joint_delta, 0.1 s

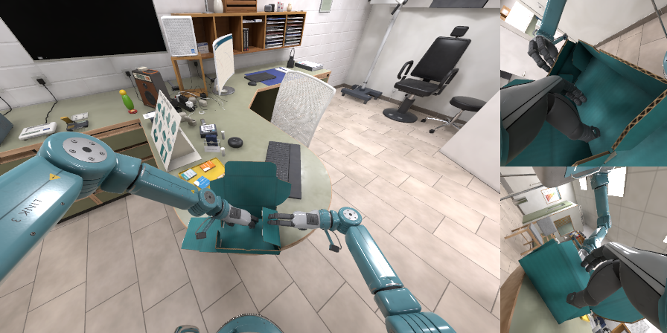R joints 16 15 -8 77 103 -80 -116, 431 -95 824, 29 72 -63, -21 69 70, 61, tips 15 9 124, 21 86 125, 4 85 125. L joints 92 17 -139 89 -11 0 75, 449 36 768, 23 -3 -97, 3 100 -2, 59, tips 13 -9 124, 20 -81 125, 4 -84 125. Torso joints 317. Base. Camera 144 1 1377, 72 1 -70, 1 -100 0

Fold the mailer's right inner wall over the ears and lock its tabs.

R501499499498497504500499t500500500i500496500m500500500 L477504510480492511492500t501499500i500498501m500501500 T499 B500500500
